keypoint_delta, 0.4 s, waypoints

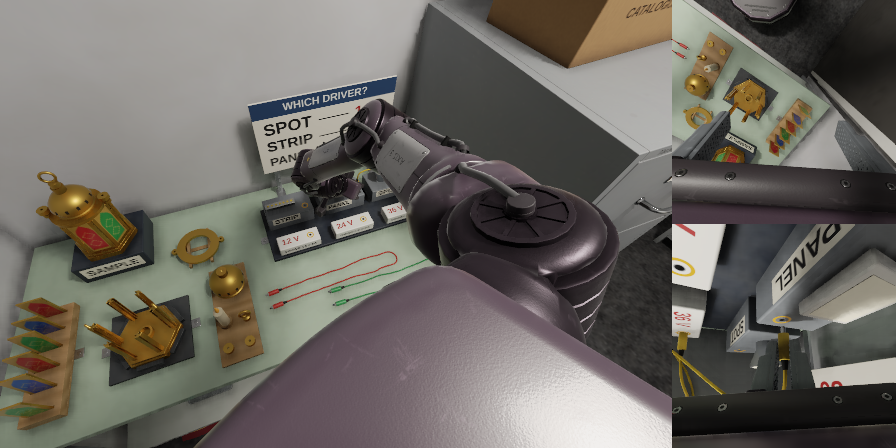R 61 714 685, 45 64 62, -81 0 59, 11. L -435 281 51, 0 100 0, -64 0 -77, 110. Base. Head -50 53. Camera 817, 0 80 60, 100 0 0

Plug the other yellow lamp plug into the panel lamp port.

R500514497489499507507499494 L500500500500500500500500500 B500500500
